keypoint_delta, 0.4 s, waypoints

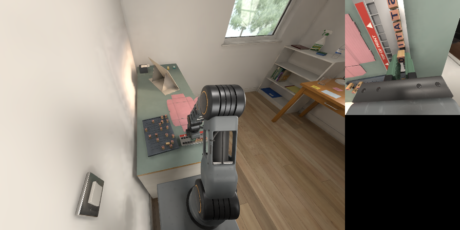R 140 676 441, 8 100 2, 21 1 -98, 14. Base. Head -11 46. Camera 746, 0 72 70, 100 0 0

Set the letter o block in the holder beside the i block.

R500504498501500495499500505 B500500500 E497496
